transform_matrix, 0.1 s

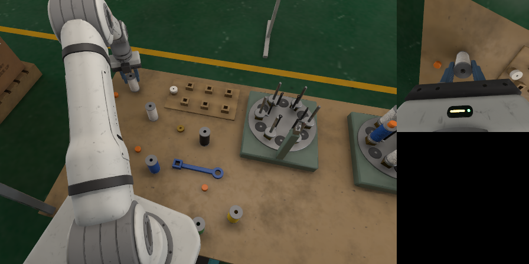R 619 362 866, 0 0 -100, 55 -83 0, 39. Base. Camera 71 -148 1605, 47 19 -86, 36 -93 -1
matrix: 0.834 0.551 0.001 0.619 0.551 -0.834 0.000 0.362 0.001 0.001 -1.000 0.866; gripper: 0.039
base: 0.000 0.000 0.000

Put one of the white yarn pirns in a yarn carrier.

matrix: 0.834 0.551 0.001 0.619 0.551 -0.834 0.000 0.362 0.001 0.001 -1.000 0.891; gripper: 0.000
